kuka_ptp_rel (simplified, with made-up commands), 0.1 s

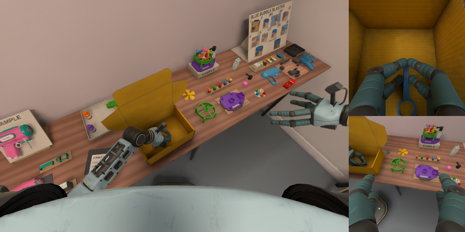R joints -34 40 50 124 93 -77 45, 386 -385 307, 59 49 -64, 64 -77 0, 112, tips 19 -66 131, 19 66 131, -19 66 131, -19 -66 131. L joints -8 18 -30 104 29 -56 60, 387 41 33, 32 -49 -81, -84 -55 0, 0, tips 19 7 130, 19 -6 130, -19 -13 132, -19 10 131. Torso joints 807. Base. Head 0 60. Camera 118 -1 711, 50 0 -87, 0 -100 0

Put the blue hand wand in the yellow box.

L: PTP_REL {A1 0.04, A2 -0.08, A3 -0.04, A4 -0.16, A5 -0.04, A6 0.09, A7 -0.03}
L: GRIP(0.7)
L: SET_thumb({thumb_x 0.0, thumb_y 4.4, thumb_z 0.9})
L: SET_index({index_x 0.0, index_y -4.9, index_z 1.0})
L: SET_middle({middle_x 0.0, middle_y -4.3, middle_z 0.9})
L: SET_ring({ring_x 0.0, ring_y 4.6, ring_z 0.8})
